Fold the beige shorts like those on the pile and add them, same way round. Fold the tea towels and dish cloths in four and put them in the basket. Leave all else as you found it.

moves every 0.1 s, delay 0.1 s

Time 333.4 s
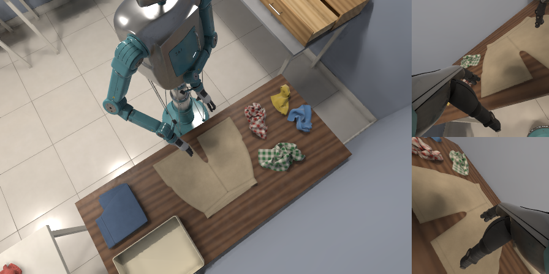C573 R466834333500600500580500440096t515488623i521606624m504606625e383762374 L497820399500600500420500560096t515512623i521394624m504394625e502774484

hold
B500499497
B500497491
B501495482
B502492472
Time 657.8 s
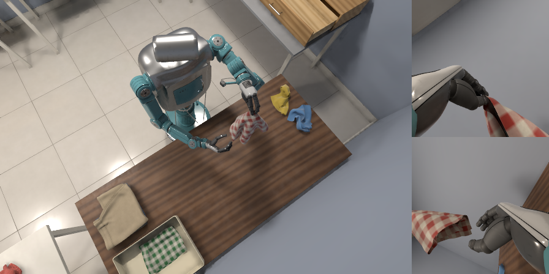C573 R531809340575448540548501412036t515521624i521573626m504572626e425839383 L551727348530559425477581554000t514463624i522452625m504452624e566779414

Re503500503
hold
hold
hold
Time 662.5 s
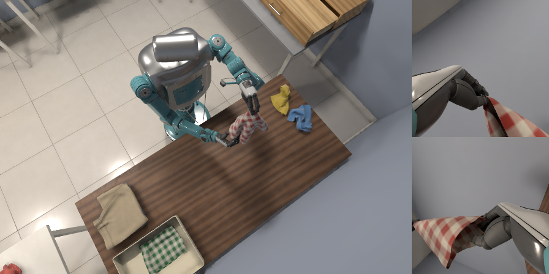C573 R541792343564430532545500410008t516533624i521556626m504556625e439836385 L551727348530559425477581554000t514463624i522452625m504452624e566779414

Rt500503501i500494500m500495500
Rt500504500i500494499m500495500
Rt500504500i500495499m500495500
Rt500506500
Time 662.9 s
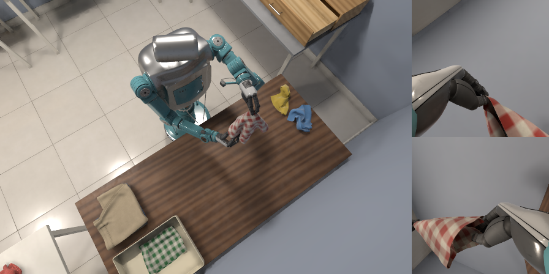C573 R541792343564430532545500410000t515536625i521551626m504551626e439836385 L551727348530559425477581554000t514463624i522452625m504452624e566779414

Rt500505499i500497499m500498499
Rt502516495i499489496m501494497
Rt503529488i497481491m501489494
Rt504535483i496476488m501486493
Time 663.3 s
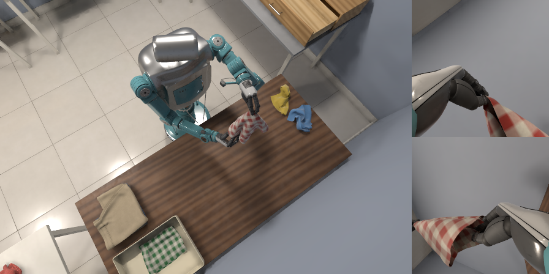C573 R541792343564430532545500410000t515536625i522549625m504550626e439836385 L551727348530559425477581554000t514463624i522452625m504452624e566779414

Rt504536483
hold
hold
R500499500
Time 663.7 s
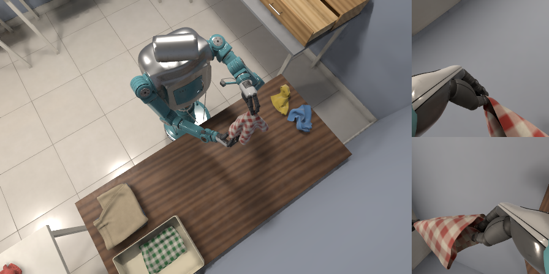C573 R541792343564430532545500410000t515536625i522548625m505546626e439836385 L551727348530559425477581554000t514463624i522452625m504452624e566779414

hold
hold
hold
hold
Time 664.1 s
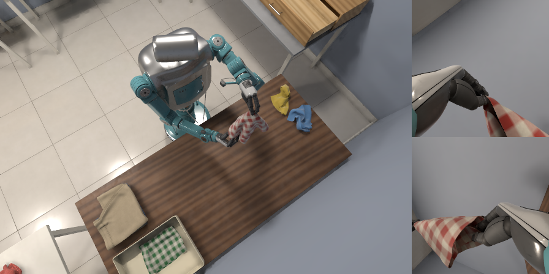C573 R541792343564430532545500410000t515536625i522548625m505547626e439836385 L551727348530559425477581554000t514463624i522452625m504452624e566779414

hold
R500499500
hold
hold
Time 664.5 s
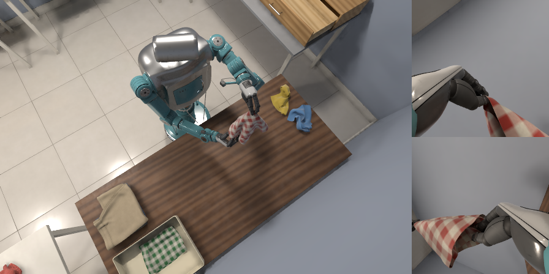C573 R541791343564430532545500410000t515536625i522548625m505547626e439836385 L551727348530559425477581554000t514463624i522452625m504452624e566780414

hold
hold
R490499498498498503500
R480497496495495507500
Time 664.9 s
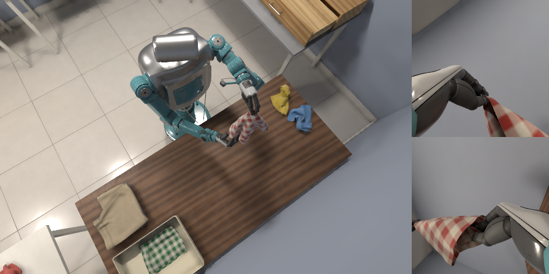C573 R541791343564431532545500411000t515536625i522548625m505547626e439836385 L551727348530559425477581554000t514463624i522452625m504452624e566779414

R471493494493492511500
R468490493492490513500e445489446
R469488490489492512500e451481447
R473486486485495510500e460475453
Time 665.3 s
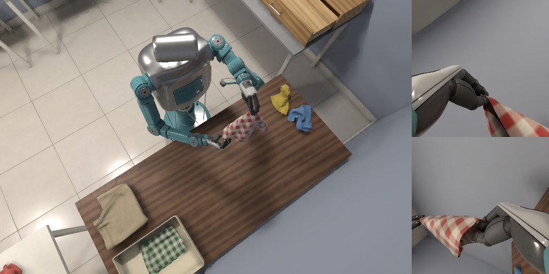C573 R529789341570446547555499416000t514537625i522548625m505547626e421835368 L551727347530559425477581554000t514463624i522452625m504452624e566780414

R475482484482496508500e467471458
R476477484482497507500e471469463
R476475485482497507500e474467467
R477473485482497507500e476464469
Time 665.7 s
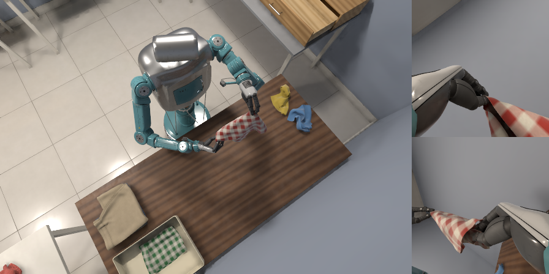C573 R520783335572465559559487420000t513537625i522547625m505547626e406823350 L551727348530559425477581554000t514463624i522452625m504452624e566780414

R479470486482497507500
R482469488482497507500
R484469490481497507500
R487470492482498507500
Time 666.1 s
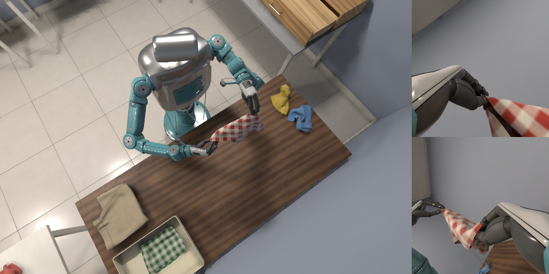C573 R510770329572493569565472430000t512543623i521546624m505545625e397807338 L551727348530559425477581554000t514463624i522452625m504452624e567780414

R492470494482499507500
R496470497482500506500t506527486
R498472499483504505500
R499473500484509503500
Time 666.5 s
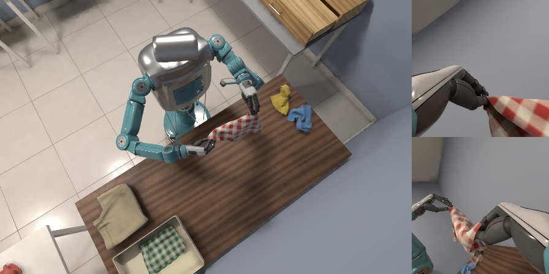C573 R507759327571518568569461439000t513544623i522547624m505547626e394791331 L551727348530559425477581554000t514463624i522452625m504452624e566780414

R499473501484511502500 L500501500
R500473501484511502500e487457497 L501501500
R501473500484511502500e489456499 L502502500
R501472499484511502500e494461500 L502502500
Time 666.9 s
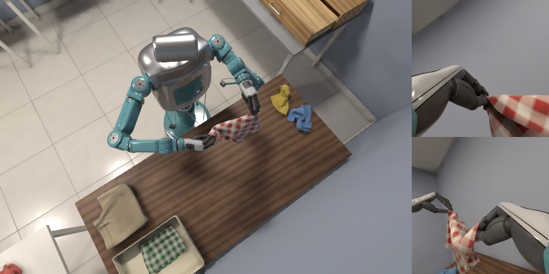C573 R507748327579534550561448440000t513545622i522547624m505547626e389775328 L551727347530559425477581554000t514463624i522452625m504452624e567780414

R501473499484511502500 L502502500
R502474498484511503500 L502503499
R503473498483511503500 L502503499
R503472497483511502500 L502503500
